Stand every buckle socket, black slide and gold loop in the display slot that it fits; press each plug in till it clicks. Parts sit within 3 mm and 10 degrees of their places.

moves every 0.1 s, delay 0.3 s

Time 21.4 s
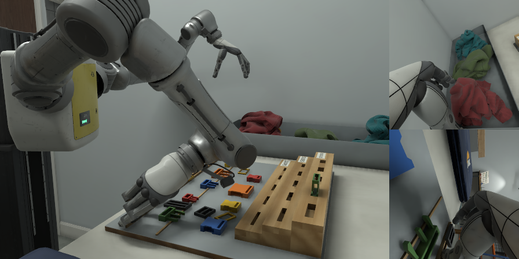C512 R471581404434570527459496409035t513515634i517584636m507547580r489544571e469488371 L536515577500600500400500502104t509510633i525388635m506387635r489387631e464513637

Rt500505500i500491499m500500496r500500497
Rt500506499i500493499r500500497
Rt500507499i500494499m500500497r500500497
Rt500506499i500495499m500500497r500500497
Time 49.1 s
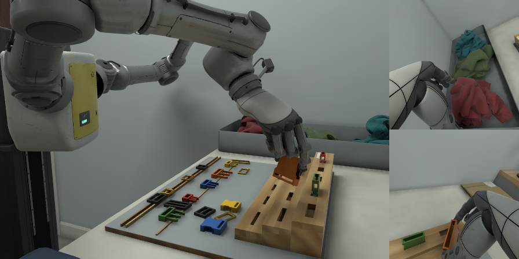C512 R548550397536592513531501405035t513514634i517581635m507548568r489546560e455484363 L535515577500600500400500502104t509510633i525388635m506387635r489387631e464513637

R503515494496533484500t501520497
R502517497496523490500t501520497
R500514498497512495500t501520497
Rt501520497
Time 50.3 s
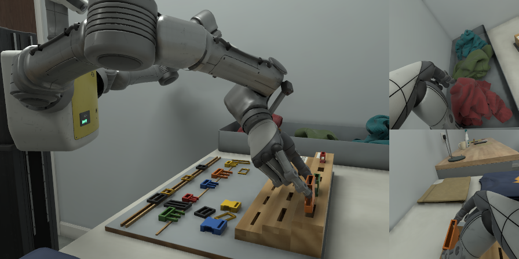C512 R553559388564571470455502411035t513514634i517581635m507548568r489546560e474493374 L536515577500600500400500502104t509510633i525388635m506387635r489387631e464513637

R500502500t501520497
R499504500t501520497
R499506500t501520497
R499509500t501520497
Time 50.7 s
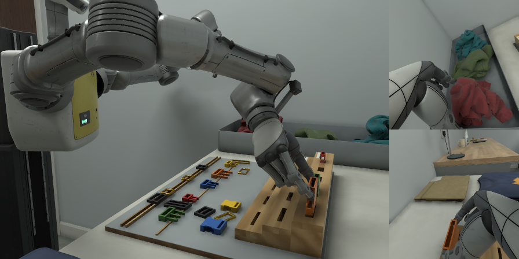C512 R553559387560575472454503411035t513514634i517581635m507548568r489546560e474494374 L536515577500600500400500502104t509510633i525388635m506387635r489387631e464513637

R499508500t501520497
Rt501520497
Rt501520497
Rt501520497
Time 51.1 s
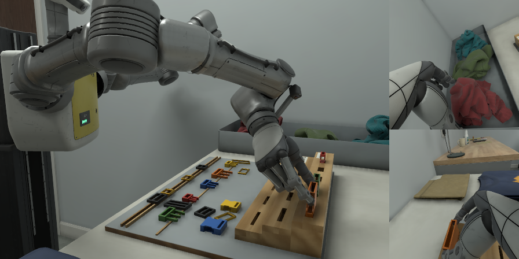C512 R554562388560575472454503411035t513514634i517581635m507548568r489546560e475495375 L536515577500600500400500502104t509510633i525388635m506387635r489387631e464513637

Rt501520497
Rt500510499i501490498
Rt500499500i500499500
Ri500501500
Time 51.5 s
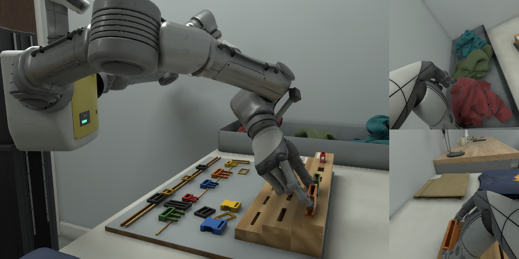C512 R554563388560575472454503411035t513514634i517581635m507548568r489546560e475496375 L535515577500600500400500502104t509510633i525388635m506387635r489387631e464513637

hold
Rt500499500i500501500
hold
Rt499496500i500505500m500500501r500500501
Rt499493500i500512500m500499506r500498505
Rt499493500i500512500m500498508r500499506
Rt500497500m500498508r500499506
Ri500502500m500500506r500499506
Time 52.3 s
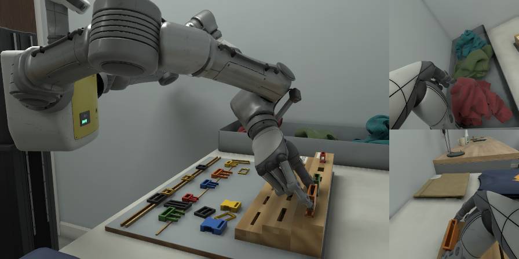C512 R554563388560575472454503411040t512510634i517584635m507548568r489546560e475496375 L536515577500600500400500502104t509510633i525388635m506387635r489387631e464513637

Rt500501500m500501504
Rt500501500m500501503r500499503
R498498500
R495495501r500500501
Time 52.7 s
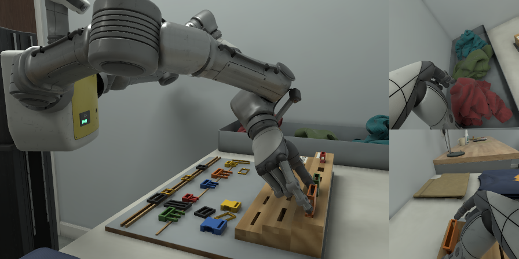C512 R554563388560575472454503411050t511505634i517596635m507546577r489544568e475496375 L536515577500600500400500502104t509510633i525388635m506387635r489387631e464513637

R491490503
R489482508
R490474515
R491473520501492504500
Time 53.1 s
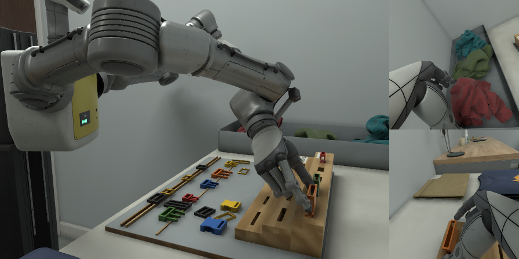C512 R553563388560575472454503411050t511505634i517596635m507547580r489543571e475495374 L536515577500600500400500502104t509510633i525388635m506387635r489387631e464513637

R491480523503477511500
R489487525504465516500
R488492528503461518500
R488495532500461519500e485488493
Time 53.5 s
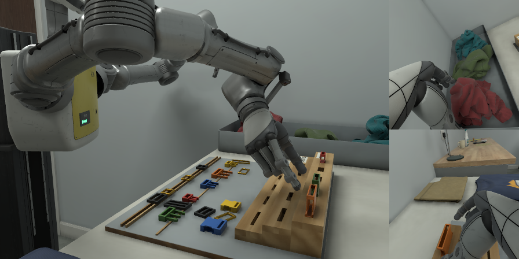C512 R549554394559576475458503409050t511505634i517596635m507547580r489544571e473490374 L536515577500600500400500502104t509510633i525388635m506387635r489387631e464513637

R489497536498462518500
R488500540496462517500
R487502541494463516500
R486504542491464515500
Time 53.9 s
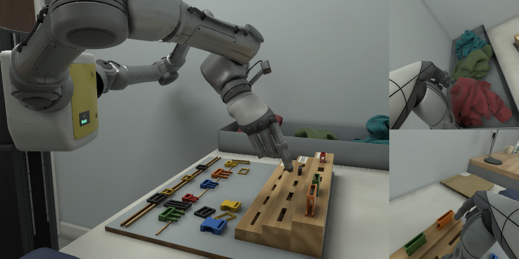C512 R544551406543590504509501400050t511506634i517596635m507547580r489544571e464484369 L535515577500600500400500502104t509510633i525388635m506387635r489387631e464513637

R486505544489464514500
R486507546488464512500
R485509546487464510500e521495521
R484510545486464508500e522494525
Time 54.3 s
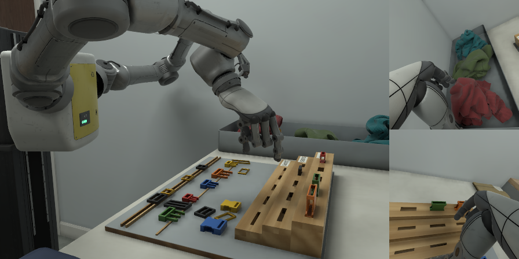C512 R537552424516598511559499419050t511506634i517596635m507547580r489544571e465482370 L536515577500600500400500502104t509510633i525388635m506387635r489387631e464513637

R483511545485464506500
R483513545484465504500
R483514543483464502500
R483515541483464499500
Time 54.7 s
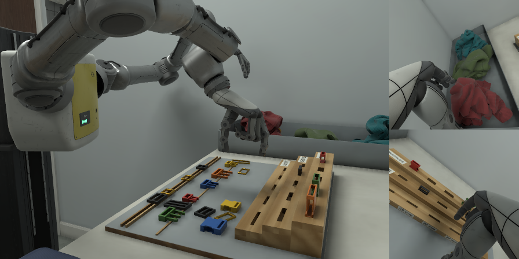C512 R530556443499600493592498461050t511506634i517596635m507547580r489544571e473479379 L536515577500600500400500502104t509510633i525388635m506387635r489387631e464513637

R482515539483463497500
R482516536484462494500
R483518531484461492500
R485519526486461489500e512503522
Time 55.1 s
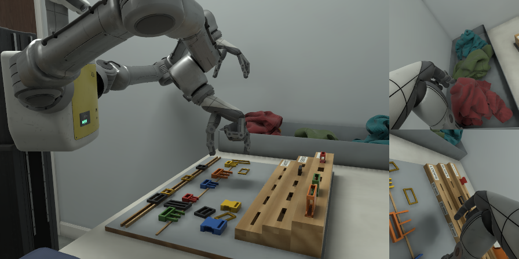C512 R523562460506595469599498513050t511506634i517596635m507547580r489544571e483478393 L536515578500600500400500502104t509510633i525388635m506387635r489387631e464513637

R486519520487461487500e509506514
R488518514490465487500
R492516507494474490500
R496512502497484494500
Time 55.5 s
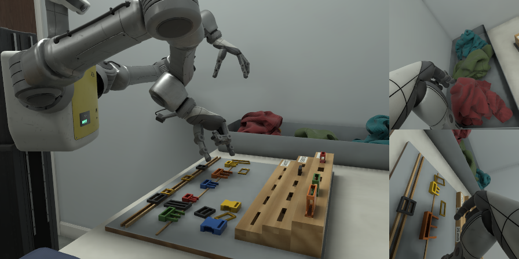C512 R518569473539583460576496565050t511506634i517596635m507547580r489544571e490479405 L536515578500600500400500502104t509510633i525388635m506387635r489387631e464513637

hold
R499501499
hold
hold
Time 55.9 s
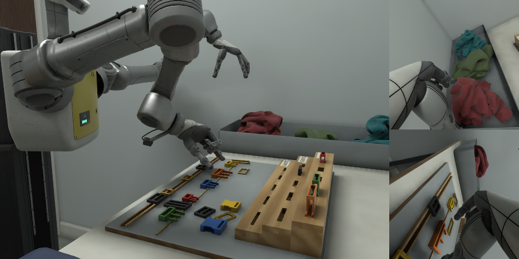C512 R516575478564571472544496590050t511506634i517596635m507547580r489544571e492483406 L536515577500600500400500502104t509510633i525388635m506387635r489387631e464513637

R499499499
hold
R499499499
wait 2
R499508499500500499500
R500516498
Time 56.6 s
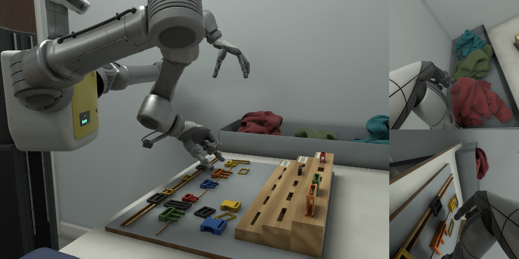C512 R516576478565571472543496590050t511506634i517596635m507547580r489544571e492483405 L536515578500600500400500502104t509510633i525388635m506387635r489387631e464513637

R500516499
R499512499
hold
R499501499
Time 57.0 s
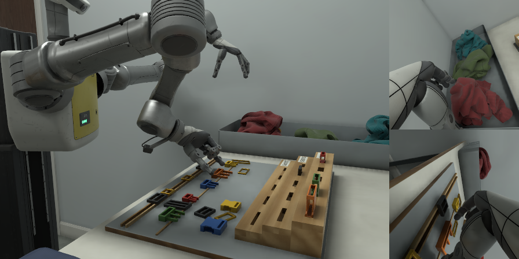C512 R516579478565570472543496590050t511506634i517596635m507547580r489544571e493487406 L535515578500600500400500502104t509510633i525388635m506387635r489387631e464513637

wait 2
Rt500502500i499497500
Rt501505500i500494500
Rt501505500
Rt501505500i500495500
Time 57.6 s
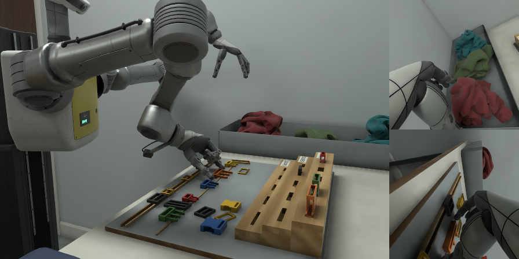C512 R516582478565570472543496590050t511506634i517596635m507547580r489544571e494490406 L536515578500600500400500502104t509510633i525388635m506387635r489387631e464513637

Rt501505500i500495500
Ri500495500
Rt501504500i500495500
Rt500499500i500499500
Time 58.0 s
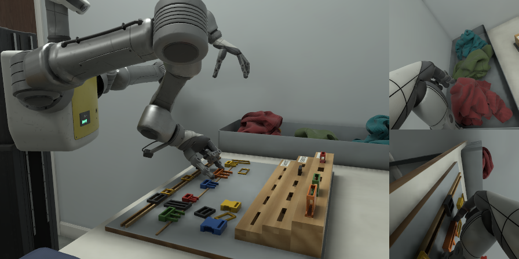C512 R516582478565570472543496590041t512511634i516589635m507547580r489544571e494490406 L536515578500600500400500502104t509510633i525388635m506387635r489387631e464513637

Rt500514499i501485498m500500498r500500499
Rt502531494i503470493m500500496r500500497
R499497499t504543488i505460487
R501484494501501500500t504542488m500500497r500500497
R504471489501504501500t504543488i505459486m500500497r500500497
R508466483505517507500t504542488i505458486m500500497r500500497
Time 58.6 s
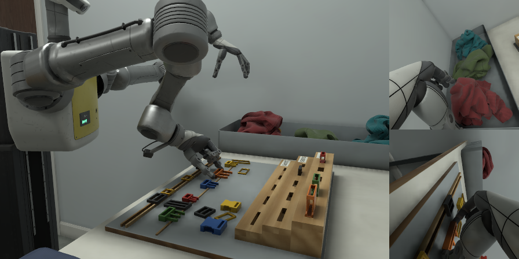C512 R516582478565570472543496590035t513514634i516584635m507547578r489544570e494490406 L536515578500600500400500502104t509510633i525388635m506387635r489387631e464513637

R511467478509531513500t504542488m500500497r500500497
R515469473512537515500t504543487m500500497r500501497
R516471468514538514500t503543487m500500497r500501497e480483480
R517472463516538511500t503542487m500500497r500501497e478489474
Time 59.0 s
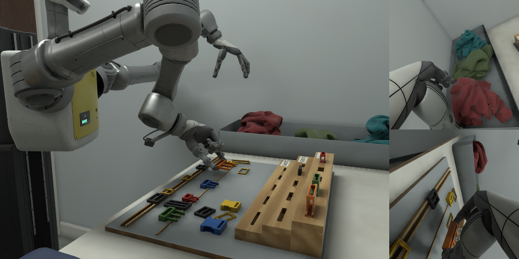C512 R518573474559574468552495585034t513515634i514584635m507547574r489544566e489481402 L535515578500600500400500502104t509510633i525388635m506387635r489387631e464513637

R517473460517537508500t503542487m500500497e477496472
R517475457517536506500t503542487m500501498r500501498e476500470
R518477455517536504500t503542487m500501498e476502471
R518479453517536501500t503542488r500502499e476503472
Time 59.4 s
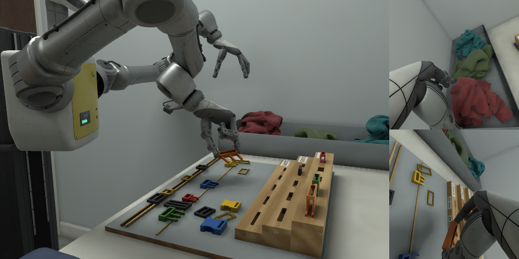C512 R523561461523590462589496545034t513516634i515584635m507547570r489545562e481473393 L536515578500600500400500502104t509510633i525388635m506387635r489387631e464513637

R517481453517535498500t502542488e476504474
R516482452517535496500t502542487e477505476
R515483451516535494500t502542487e479505480
R514485452515535492500t502542487
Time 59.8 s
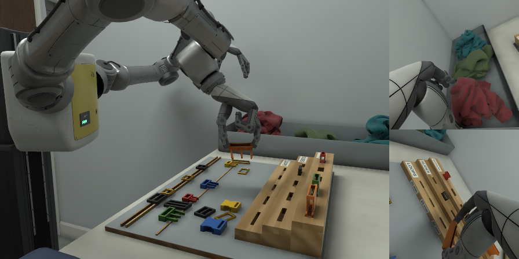C512 R530552443500598481600498492034t513516634i515584635m507548568r489546560e470473379 L536515578500600500400500502104t509510633i525388635m506387635r489387631e464513637

R514487453514535490500t502542487
R514490455512536488500t502542487
R513492457511537486500t502542487
R511494459509538484500t502542487
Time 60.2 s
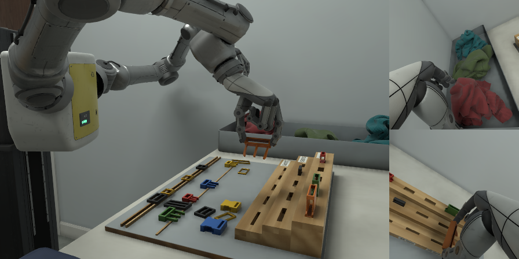C512 R538545424504600506582500443034t513516634i515584635m507548568r489547560e460475370 L535515577500600500400500502104t509510633i525388635m506387635r489387631e464513637

R510496462507538482500t502542487
R509500467504539481500t502542487e512502507
R509504471501540481500t502542487
R508507478498541480500t501542487
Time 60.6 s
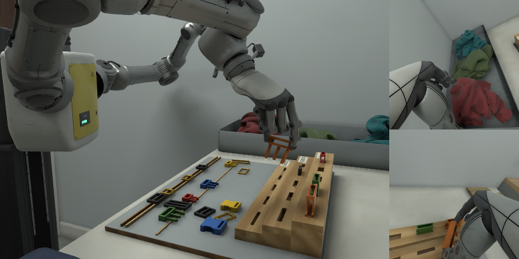C512 R545542406529594515541501409034t513516634i515584635m507548568r489547560e455478365 L536515577500600500400500502104t509510633i525388635m506387635r489387631e464513637

R506511483496539481500t501542487
R504514490495530485500t501542487
R502516495496519491500t501542487
R501510498498509496500t501542487
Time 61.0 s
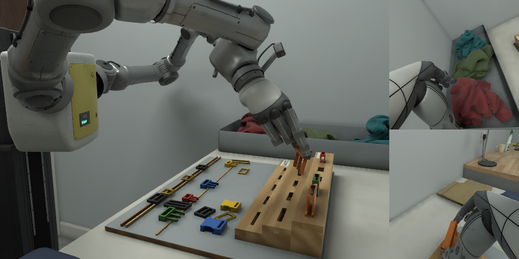C512 R550543392557582493485502401034t513516634i515584635m507548568r489547560e462480369 L535515577500600500400500502104t509510633i525388635m506387635r489387631e464513637

Rt501542487
Rt501542487
Rt501542487
R499500501t501542487
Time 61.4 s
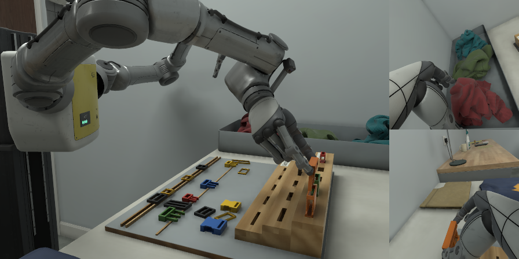C512 R553548388563572471455503411034t513516634i515584635m507548568r489547560e471484375 L536515577500600500400500502104t509510633i525388635m506387635r489387631e464513637

Rt501542487
R499500501t501542487
R500500502499499500500t500542487
R501501503t500542487
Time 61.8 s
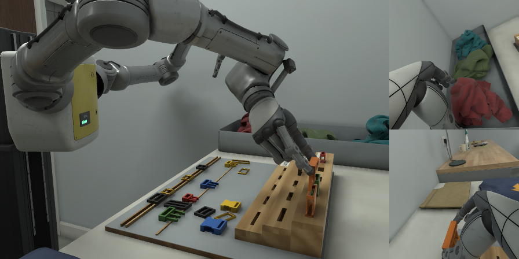C512 R552548388563572470455503411034t513516634i515584635m507548568r489547560e472484375 L535515577500600500400500502104t509510633i525388635m506387635r489387631e464513637

Rt500542487
R499502500t500542487
R499504499t500542487
R499507499t500542487
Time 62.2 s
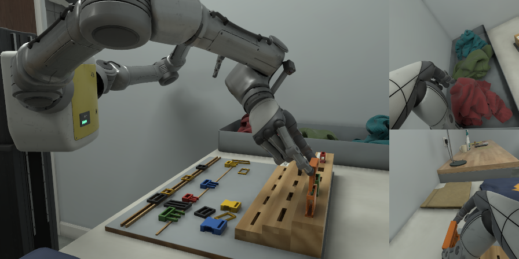C512 R553548389563571470456502410034t513516634i515584635m507548568r489547560e472485376 L535515577500600500400500502104t509510633i525388635m506387635r489387631e464513637

R499508500t500542487
R498506500t500542487
Rt500542487
Rt500542487
